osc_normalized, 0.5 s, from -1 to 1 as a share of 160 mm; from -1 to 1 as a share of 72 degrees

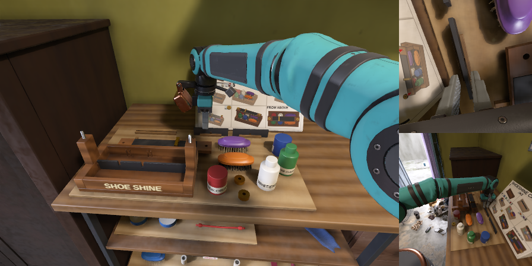R 695 594 859, 0 0 -100, -95 -31 0, 18. Camera 97 366 1245, 77 32 -55, 38 -92 -1

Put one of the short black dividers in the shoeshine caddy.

[-0.001, -0.002, -0.078, 0.000, 0.000, 0.000, 0.68]
